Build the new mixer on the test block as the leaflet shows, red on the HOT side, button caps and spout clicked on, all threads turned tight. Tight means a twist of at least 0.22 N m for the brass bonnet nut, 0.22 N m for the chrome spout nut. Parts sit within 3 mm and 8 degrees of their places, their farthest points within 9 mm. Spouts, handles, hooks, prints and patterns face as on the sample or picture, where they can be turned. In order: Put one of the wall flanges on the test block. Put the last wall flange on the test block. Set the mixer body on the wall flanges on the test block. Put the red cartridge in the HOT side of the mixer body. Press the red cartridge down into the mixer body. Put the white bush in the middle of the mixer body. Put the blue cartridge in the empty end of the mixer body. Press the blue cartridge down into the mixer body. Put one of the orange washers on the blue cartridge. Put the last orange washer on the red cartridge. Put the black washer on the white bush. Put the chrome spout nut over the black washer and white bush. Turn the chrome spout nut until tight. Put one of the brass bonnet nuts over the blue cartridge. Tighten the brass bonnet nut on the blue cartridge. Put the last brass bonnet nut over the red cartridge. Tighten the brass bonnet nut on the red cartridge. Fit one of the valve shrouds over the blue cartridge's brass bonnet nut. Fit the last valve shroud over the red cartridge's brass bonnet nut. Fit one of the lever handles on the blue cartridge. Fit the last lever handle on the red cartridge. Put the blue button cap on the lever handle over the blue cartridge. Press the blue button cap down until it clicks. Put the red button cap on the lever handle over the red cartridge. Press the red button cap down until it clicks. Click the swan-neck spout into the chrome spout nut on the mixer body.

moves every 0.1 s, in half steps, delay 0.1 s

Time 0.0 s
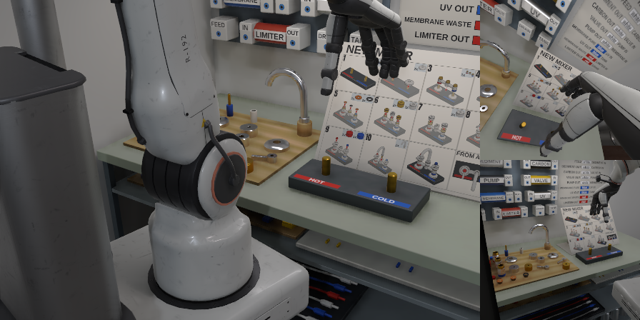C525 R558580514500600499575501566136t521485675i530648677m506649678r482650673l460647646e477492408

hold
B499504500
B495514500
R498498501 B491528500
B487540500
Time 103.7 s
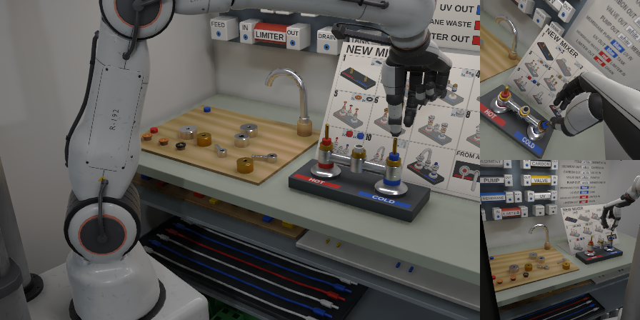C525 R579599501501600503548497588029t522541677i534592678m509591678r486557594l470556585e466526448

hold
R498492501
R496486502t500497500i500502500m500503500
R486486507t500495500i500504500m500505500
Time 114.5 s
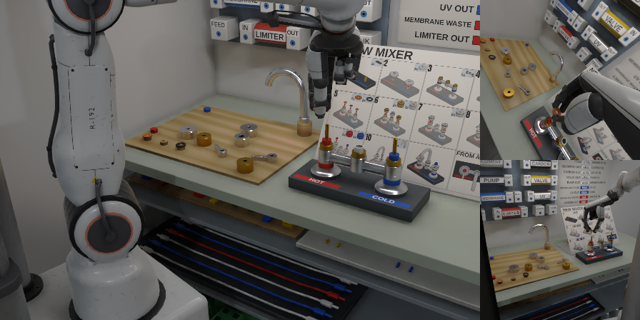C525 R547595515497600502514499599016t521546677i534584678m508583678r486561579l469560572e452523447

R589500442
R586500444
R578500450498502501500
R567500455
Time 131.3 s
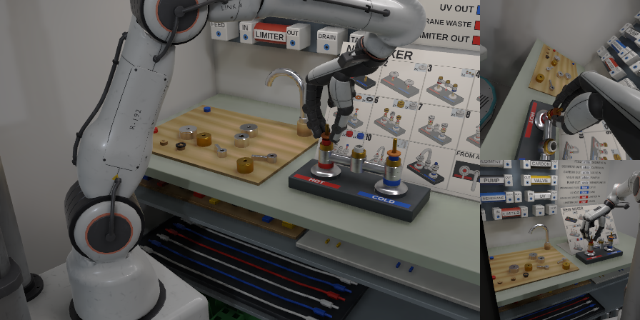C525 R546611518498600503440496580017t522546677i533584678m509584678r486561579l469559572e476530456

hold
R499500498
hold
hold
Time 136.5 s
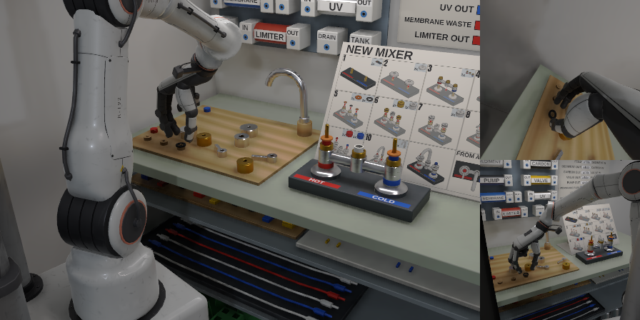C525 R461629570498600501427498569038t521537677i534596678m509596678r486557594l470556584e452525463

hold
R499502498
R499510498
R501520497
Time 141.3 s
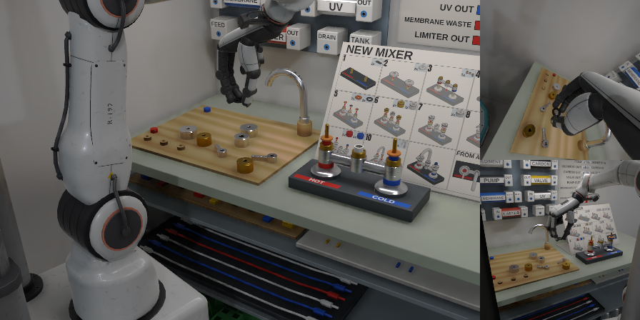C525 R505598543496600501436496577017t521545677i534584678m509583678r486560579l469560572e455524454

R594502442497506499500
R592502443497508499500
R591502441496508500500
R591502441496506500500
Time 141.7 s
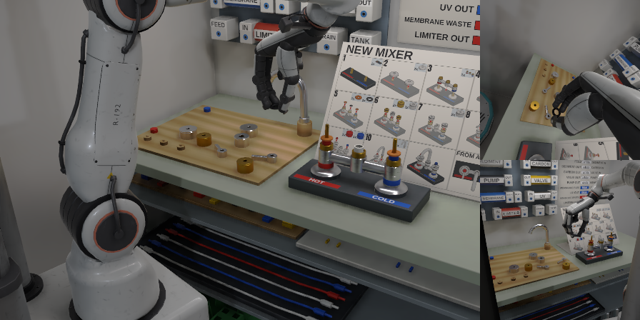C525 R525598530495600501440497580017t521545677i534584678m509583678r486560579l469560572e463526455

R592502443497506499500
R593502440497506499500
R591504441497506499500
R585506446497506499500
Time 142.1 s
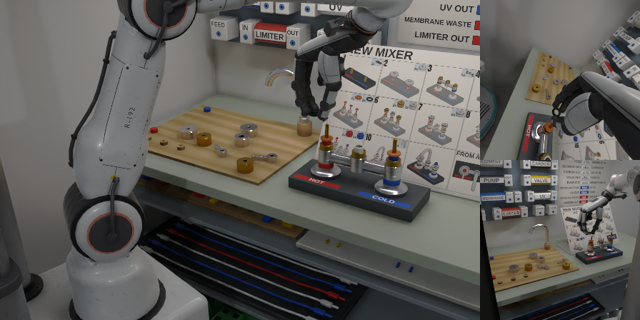C525 R545598518494600500444497583017t521545677i534584678m509583678r486560579l469560572e475530456

R576510451497506499500
R564512457
R550516466499504498500
R534516479
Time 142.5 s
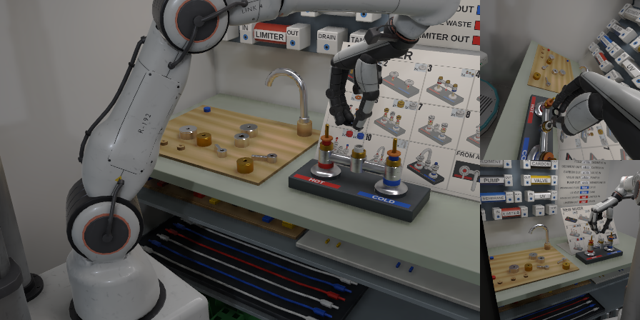C525 R559601509494600500447497585017t521545677i534584678m509583678r486560579l469560572e486535456

R517514489
R504508496
R499504498t502510498i499493498m500496499
R499502498
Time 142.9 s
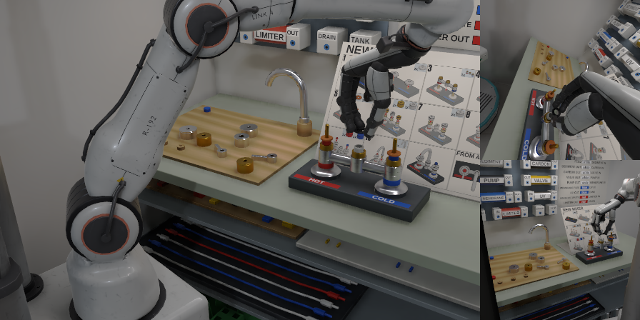C525 R562603507494600500448497585017t521545677i534584678m509583678r486560579l469560572e487536456

hold
hold
hold
hold
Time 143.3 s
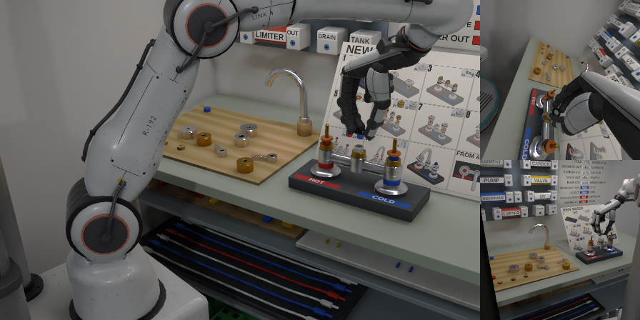C525 R562604507495600500448498585018t521544677i534583678m509583678r486560579l469560572e488536456

R497498499
R496498500
hold
Rt501512497m499495498
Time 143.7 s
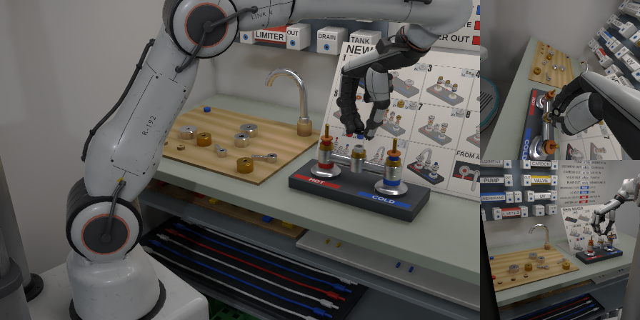C525 R562604508495600500448498585018t521544677i534583678m509583678r486560579l469560572e487535456

hold
hold
R497508499501500502500
R497518499
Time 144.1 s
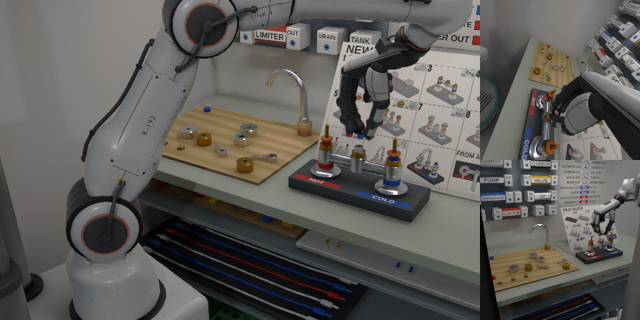C525 R561604508494600500448497585017t521544677i534583678m508583678r486560579l469560572e488536456

R497528499503500501500
R496530497503500501500
R496524497
R497512499
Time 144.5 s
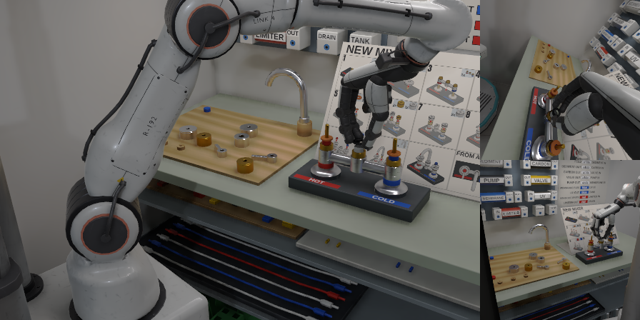C525 R561610508493600501448496585017t521544677i534583678m508583678r486560579l469560572e488536456

R497504499
R499502498
hold
hold
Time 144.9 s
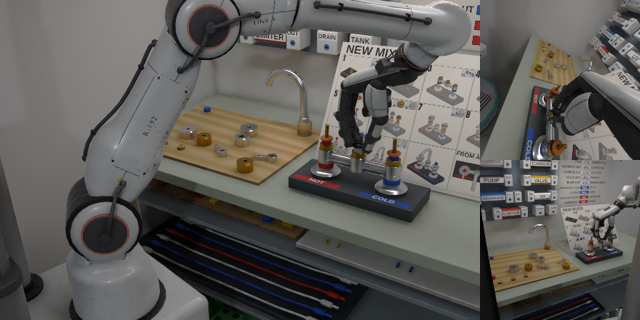C525 R561611508493600501448496585017t521544677i534583678m508582678r486560579l469560572e488536456

Rt502513497i498492497m500495498
hold
Rt501509498i498494498m500496498
Rt500503499i500498499m500499499
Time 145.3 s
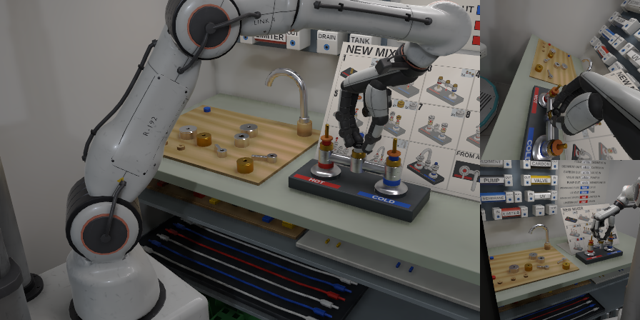C525 R561611507493600501448496585017t521544677i534583678m509582678r486560579l469560572e488536455

Rt500499500i500501500m500501500
Rt500499500i500502500m500502500
Rt500498500i500502500m500502500
Rt500498500i500502500m500503500
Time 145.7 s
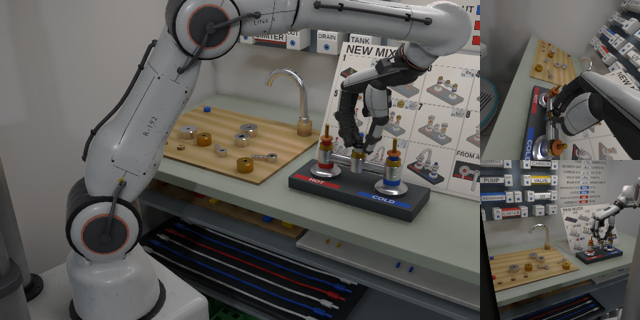C525 R561611507493600501448496585022t521542677i534586678m509584678r486560579l469560572e488536456

Rt500495500i500507500m500507500r500499502l500499502
Rt500497500i500507500m500508500r500496504
Rt500499500r500498509l501497507
Rt500502499m500502500r500499506l502496506
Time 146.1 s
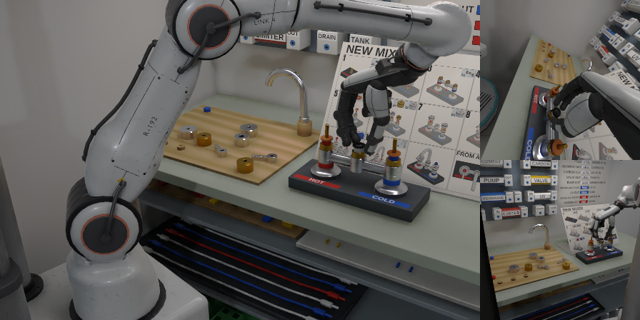C525 R561612507493600501448496585033t521538677i534592678m509592678r486557584l469558575e488536456

Rr500500504l501498507
Rr500500503l501499505
Rl500501504
R497496499i499500500r500500503l500500503
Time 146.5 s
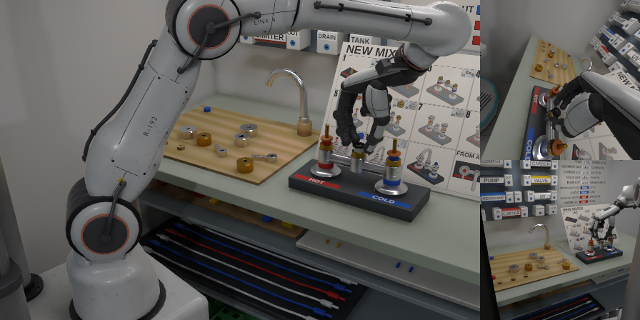C525 R561612507493600501448496585031t521541676i534593678m509593678r486558590l470555583e488536456

R497486499r500500503
R497474499r500500503
R495456503
R486446512t500496500i500503500m500504500
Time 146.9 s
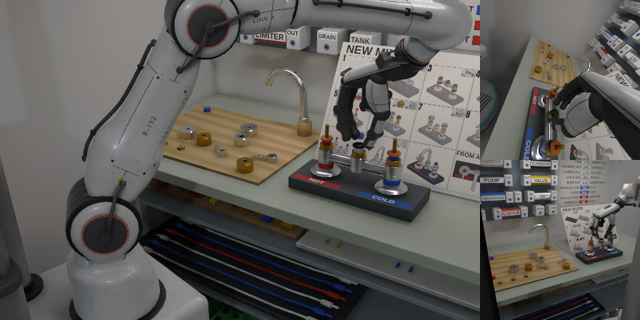C525 R561606508493600501448496585031t521541676i533593678m509593678r486557593l469555584e487536455

R467450532500498500500t500491500i500509500m500509500
R448464553500496500500
R434480569502494499500
R428492572502494499500
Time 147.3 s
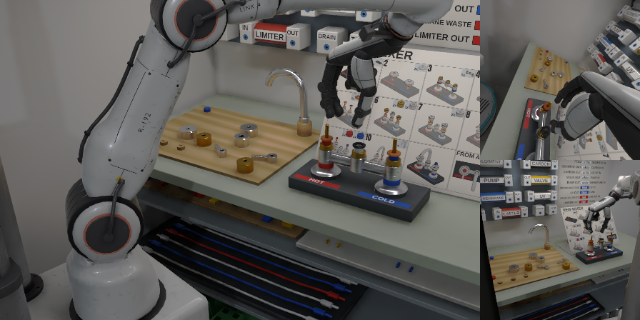C525 R551598519494600501445496584048t521532676i533602678m509601678r486558593l469555584e481532458

R427498572502494499500
R426498575502494499500
R426498575503494501500
R425498578504494500500
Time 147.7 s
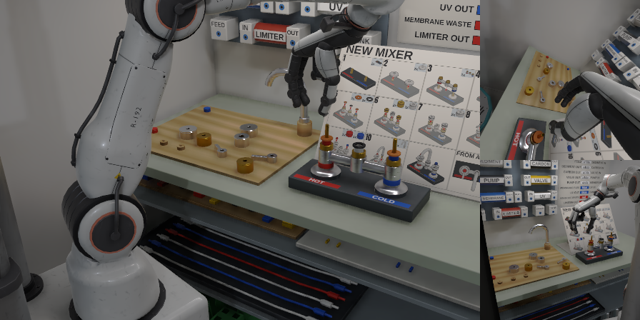C525 R535598535494600500441496581049t521532676i533602678m509602678r486558593l469555584e473530460

R427498577504496498500
R426496575504496498500
R426498575503494501500
R428500574504494500500
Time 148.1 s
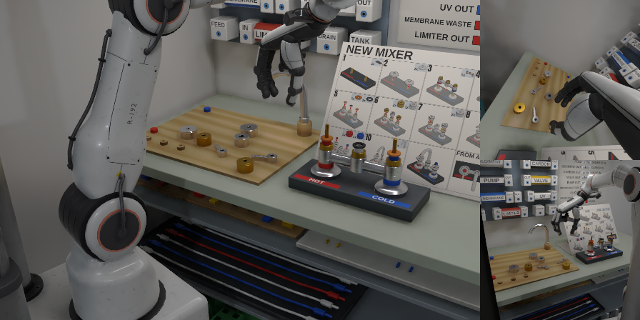C525 R519598552495600501438497578049t521532676i533602678m509602678r486558593l469555584e468529464

R429512573504494500500
R432526570504494500500
R443552560
R455570545503498501500
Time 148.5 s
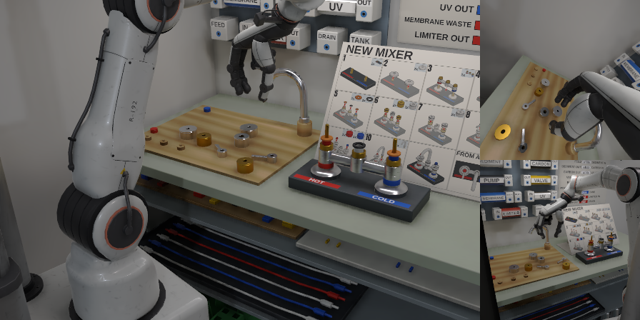C525 R505604568496600501435497576049t521532676i533602678m509602678r486558593l469555584e465529469

R470578529504498500500
R481576516504498500500
R492566506
R498552501
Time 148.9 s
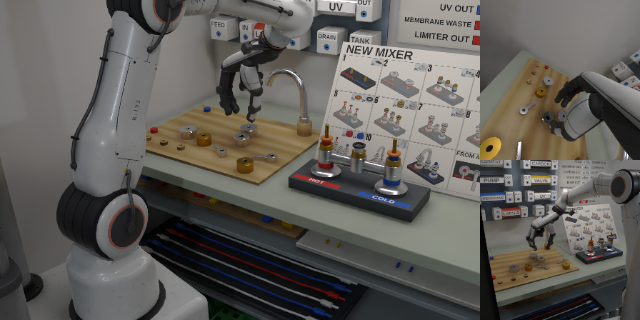C525 R500621573496600502434496575049t521532676i533602678m509602678r486558593l469555584e466531473

R501530497
R500518496
R501508497
hold
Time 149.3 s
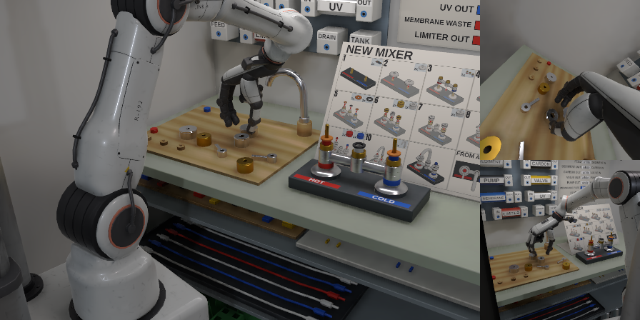C525 R500626573496600503434495575049t521532676i533602678m509602678r486558593l469555584e467531473

hold
hold
hold
hold
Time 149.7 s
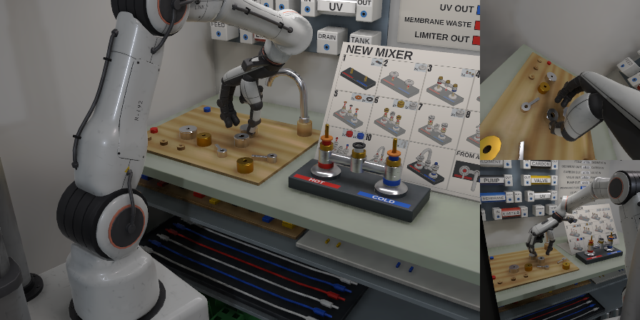C525 R500626573496600503434495575049t521532676i533602678m509602678r486558593l469555584e467531473

R500498496
hold
hold
hold
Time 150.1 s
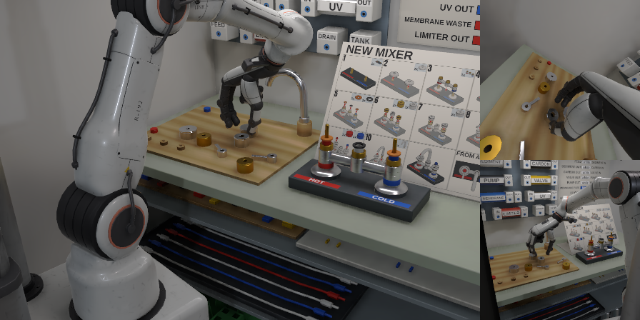C525 R500626573496600503434495575049t521532676i533602678m509602678r486558593l469555584e467531473

R501508497
R501518497
R501528497
R499532498
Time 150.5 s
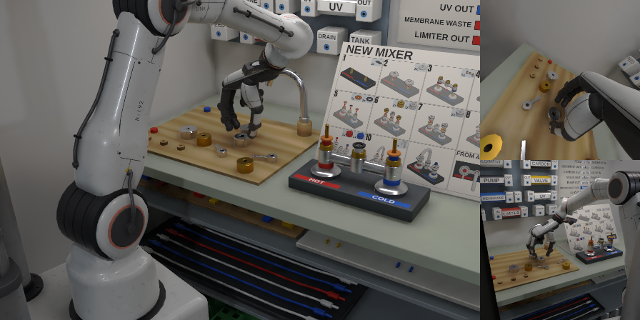C525 R500630573495600503434495575049t521532676i533602678m509602678r486558593l469555584e468532474

R499524498
R499514498
hold
R500502496
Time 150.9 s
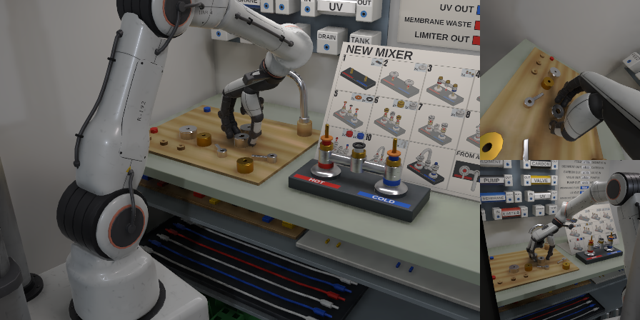C525 R500634573496600503434495575049t521532676i533602678m509602678r486558593l469555584e469533475

hold
hold
hold
Rt500504500i500495500m500495500
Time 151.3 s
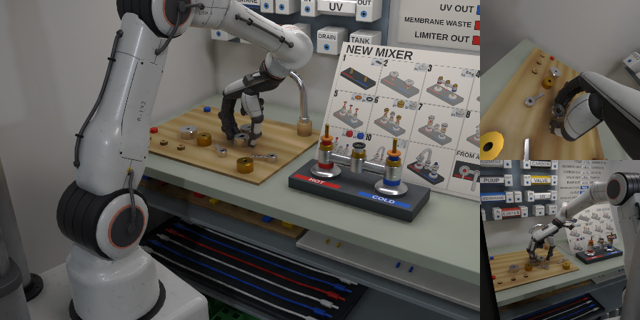C525 R501634572496600503434495575049t521532676i533602678m509602678r486558593l469555584e469533475

hold
Rt500504500i500495500m500495500
R499498498t500503500i500495500m500495500
Rt500503500i500495500m500495500
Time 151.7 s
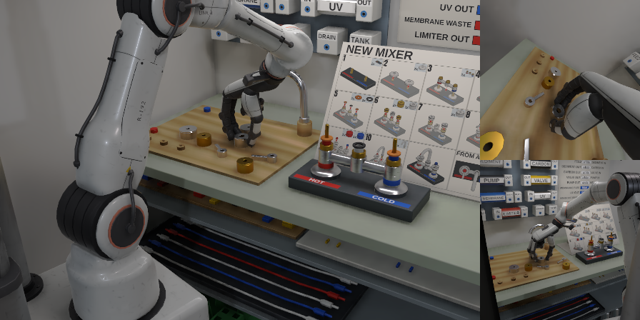C525 R501634573496600503434495575038t521536676i533596678m509595678r486558593l469555584e469533475

Ri500495500m500495500
Rt500503500i500495500m500495500
Rt501504499i500497499m500498499
Rt502516496i499493498m500494497r500500497l501500497
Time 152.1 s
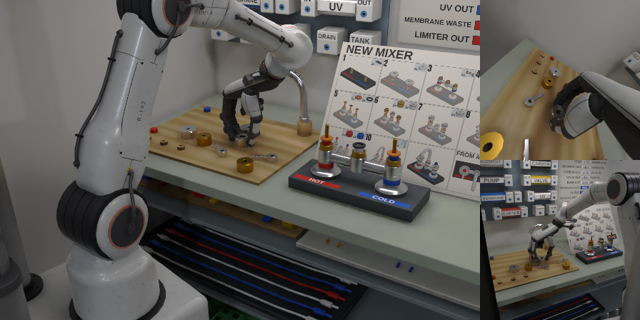C525 R500634573496600503434495575033t521537677i534592678m509591678r486558593l469555584e469533475

Rt503528492i498488496m500489495r500500496l501501496
Rt502530491i498486496m500487495r500500496
Rt502529491i498485495m499486494r500500496l501501496
Ri498484495r500500496
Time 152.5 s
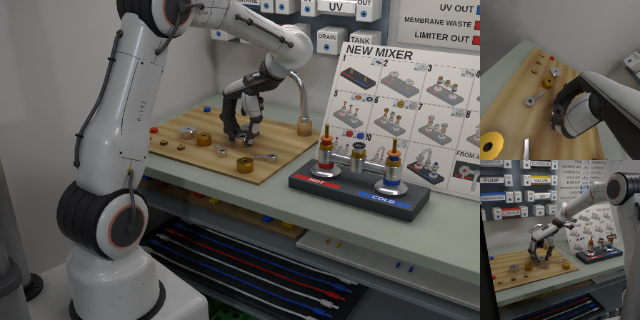C525 R500634573496600503434495575030t522540676i534591678m509591677r486558589l470557580e469533475

Rr500501496l501501497
Rm500486495r499501496l500501497
R499492498
R499480498r499501496l500501497
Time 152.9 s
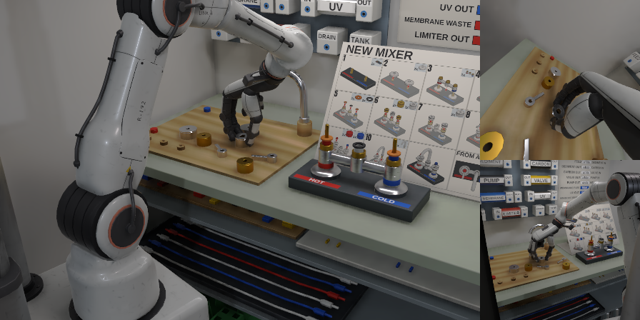C525 R500634573496600503434495575030t522540676i534591678m508591677r486558584l470558576e469533475

R500460496
R502438495r500501497l500501497
R505418493500502500500
R510404488500504500500r500502498
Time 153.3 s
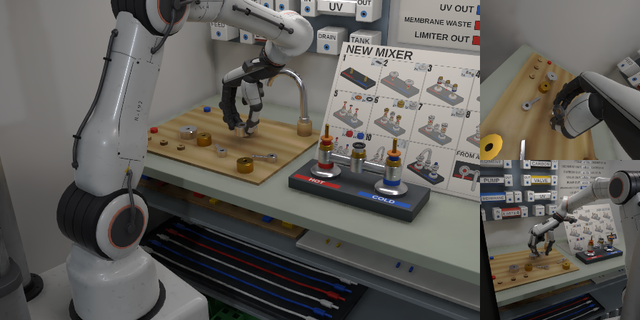C525 R501621572496600503434495575030t522540676i534591678m508591677r486559580l469559573e466531472

R518402478500508500500
R529406468498514501500
R539420453498518501500
R553440440498524501500
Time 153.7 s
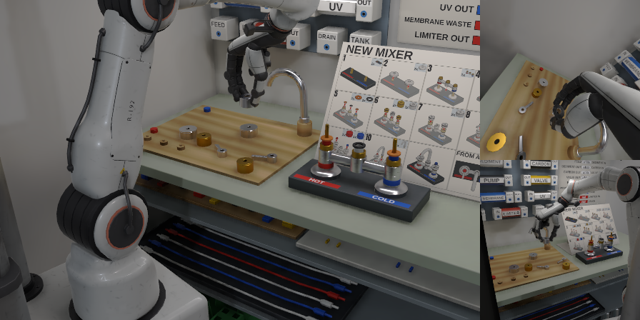C525 R507602566496600503442495581030t522540676i534591678m508591677r486560579l469559572e463528465

R563462428498528501500
R569484423498530501500
R569496423500532500500
R571500422499532498500
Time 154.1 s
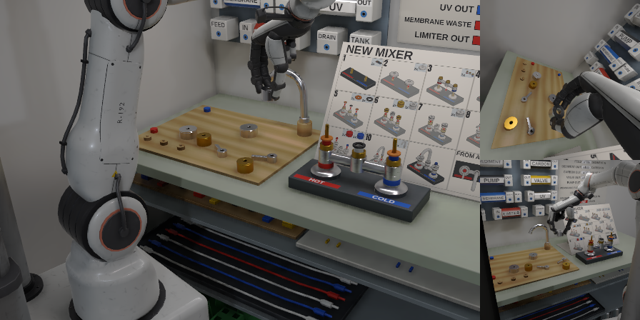C525 R522597550496600504462494592030t522540676i534591678m508591677r486560579l469559572e460525456

R570500420497532499500
R571500422497532499500
R571500422497532499500
R569500423497530499500
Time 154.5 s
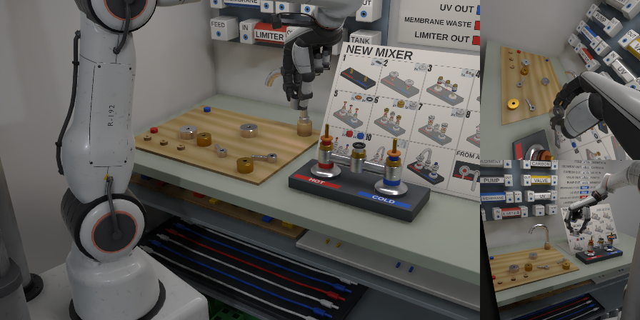C525 R537597533496600505486495599030t522540676i534591678m508591677r486560579l469559572e458524451

R571500422497530499500
R569500423497532499500
R564500430499528498500t501529491
R555500439499524498500
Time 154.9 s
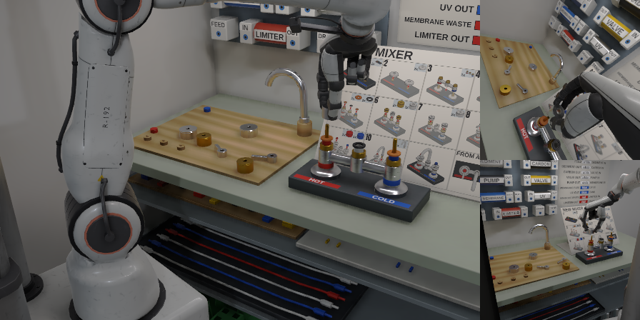C525 R552597517497600505509495599030t522540676i534591678m508591677r486560579l469559572e458524449

R545500451497520499500
R536500460496516497500
R526500471496512497500
R514500484499508498500
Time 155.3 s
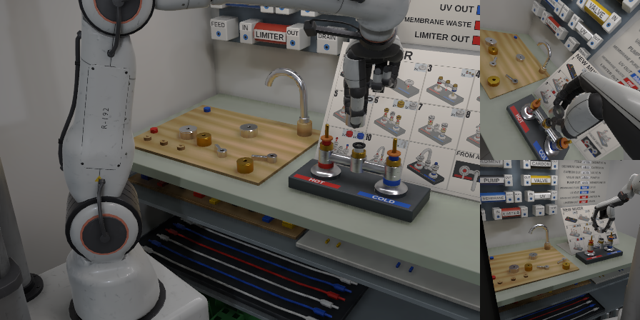C525 R560597508498600505521496598030t521540676i534591678m508591677r486560579l469559572e459524448

R507500492
R502498495
R501498497
hold
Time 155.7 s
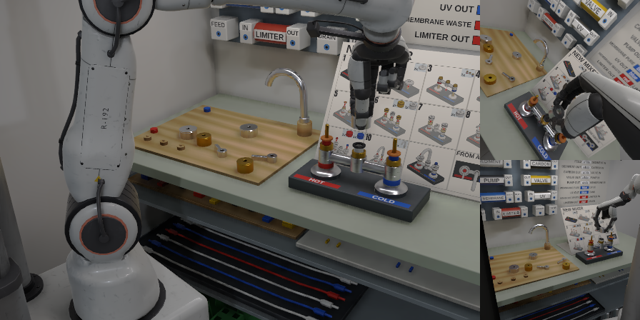C525 R561597507498600505523496597030t521540676i534591678m508591677r486560579l469559572e460524447

hold
hold
hold
hold
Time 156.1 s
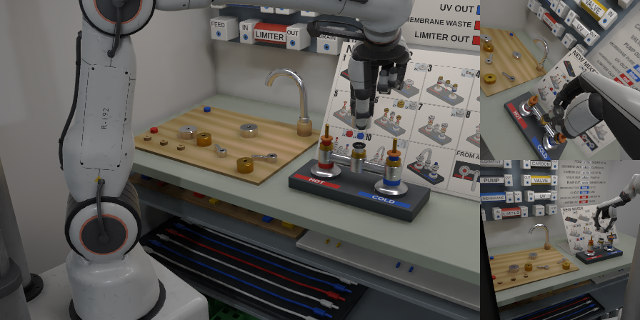C525 R561597507499600505523496597030t521540676i534591678m508591677r486560579l469559572e460524447

R498500501
R496500502500502500500
hold
R497496499500500500500
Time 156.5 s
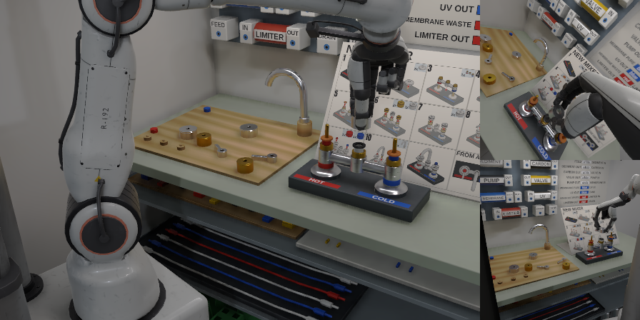C525 R561597507498600504524496597030t521540676i534591678m508591677r486560579l469559572e459524447

hold
R499500498
R499510498
R499522498
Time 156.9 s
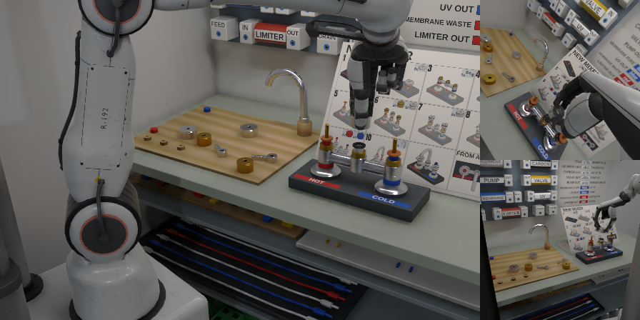C525 R561598507498600504523496597030t521540676i534591678m508591677r486560579l469559572e459524447

R497538499499500498500
R497548499
R497542499
R500532500
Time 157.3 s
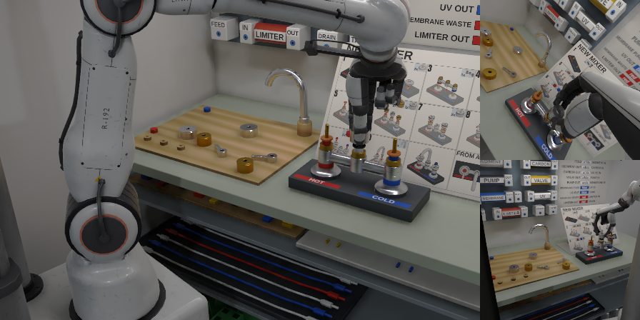C525 R561608507499600504523497597030t521540676i534591678m508591677r486560579l469559572e460525448

R499520498
R497514499
R497508499
R497508499
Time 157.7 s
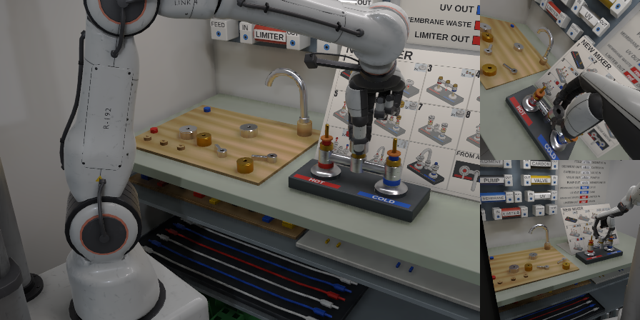C525 R561611507499600504523496597029t521540676i534590678m508591677r486560579l469559572e461525448

hold
R500502500
hold
hold
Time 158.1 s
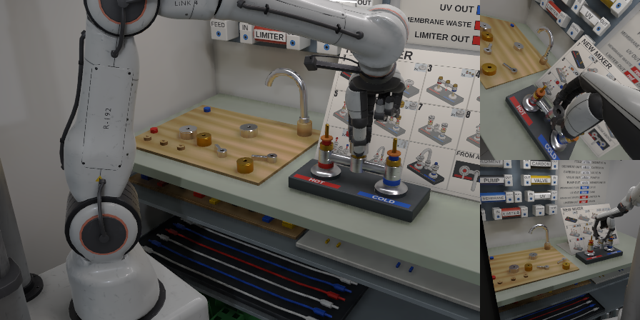C525 R561612507499600504523496597029t521540676i534590678m508591677r486560579l469559572e461525448

R497504499500510500500
R497504499500522500500t501527492i497486496m500487495
R498502501500540500500t501526492i497487496m500488495
R498502501500556500500t502525493m500488496
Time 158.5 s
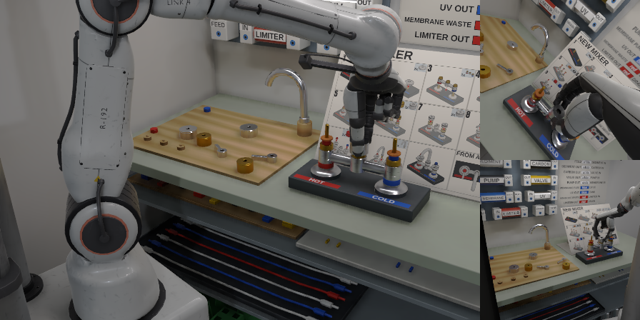C525 R561612507499600504539497592030t521540676i534590678m509591677r486560579l469559572e456524447

R498502501499558498500i498488496
R498504501499552498500t502524493m500489496
R498504501499548498500
R498502501499544498500
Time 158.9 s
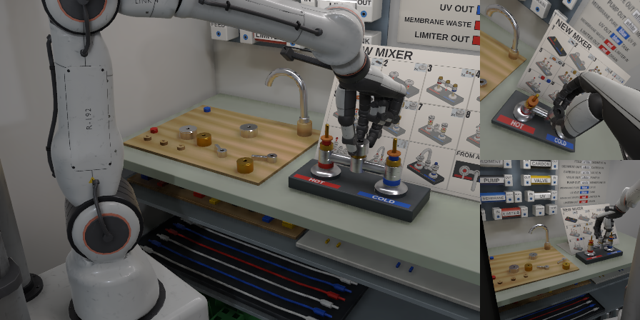C525 R561612507501600503572497569030t521539676i534590677m509591677r486560579l469559572e446523445

R498502501499542498500
R498502501499540498500
R498502501499540498500
R498502501500540500500
